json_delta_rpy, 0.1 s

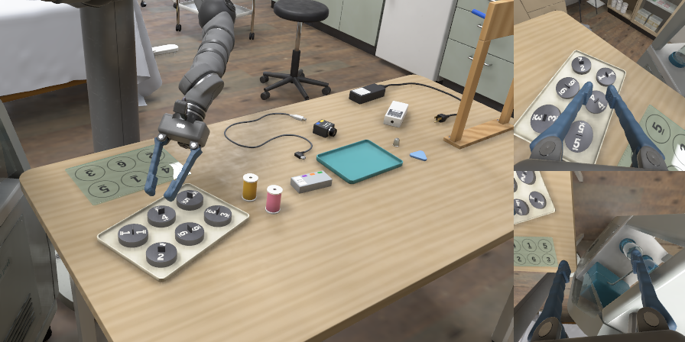R 441 -615 278, 0 0 -100, 0 -100 0, 124. L 613 -311 78, 28 -71 -65, -93 -37 0, 28. Camera 1366 -908 739, -54 65 -53, 74 67 7

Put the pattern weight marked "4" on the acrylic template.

{}
